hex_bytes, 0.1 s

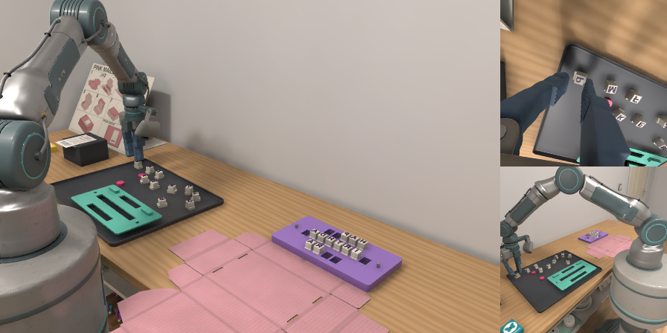R -365 564 1425, -1 100 -1, 77 0 -64, 26. Base. Camera 1371, 1 38 92, 100 -2 0

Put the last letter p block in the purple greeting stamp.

7FE8077FF800800800B6D800800800
